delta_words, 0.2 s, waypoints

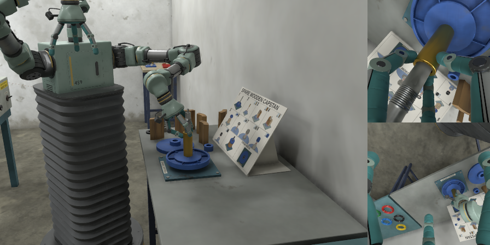R -379 114 1200, 0 100 0, 74 0 67, 142, tips 0 -82 147, 71 41 147, -71 41 147. L 8 451 1282, 51 86 -7, -85 51 13, 31, tips 0 20 143, 21 -16 148, -21 -13 147. Base. Camera 599, 0 30 95, 100 0 0

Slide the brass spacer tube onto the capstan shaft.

R right 0 L down 8 away 1 tipright 3 close 15t500483492i468520477m531520478 B500500500
